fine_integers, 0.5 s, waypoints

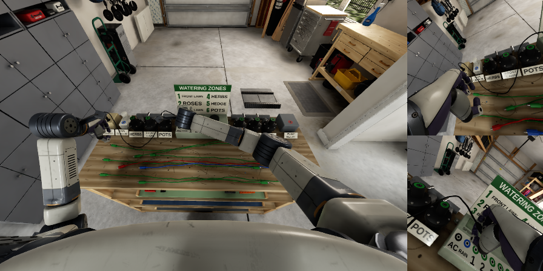R 632 116 988, 25 11 -96, 96 12 26, 0, tips 18 42 106, 19 51 107, 7 45 63, -10 43 56, -22 42 51. L 481 409 1049, 4 -10 -99, -93 -37 0, 10, tips 17 -29 107, 17 -65 108, 6 -43 74, -10 -40 66, -22 -39 60. Base. Head 0 53. Camera 124 0 1522, 60 0 -80, 0 -100 0
63247,11570,98833,19812,22569,3703,0,1848,4210,10626,1934,5136,10721,664,4509,6275,-986,4271,5633,-2200,4160,5118,48128,40899,104894,25421,-17337,1402,1013,1744,-2898,10681,1748,-6503,10763,641,-4318,7422,-1012,-4034,6570,-2162,-3921,5979,0,0,0,-14,9256

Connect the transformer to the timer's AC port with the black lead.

63727,10163,98541,15772,22987,1220,0,2051,5709,9614,2239,3837,9810,664,4507,6198,-988,4350,5554,-2191,4234,5042,48121,40946,104882,25419,-17335,1404,1060,1751,-2905,10680,1748,-6451,10746,637,-4319,7404,-1013,-4037,6585,-2138,-3893,5940,-3,10,1,-7,9255
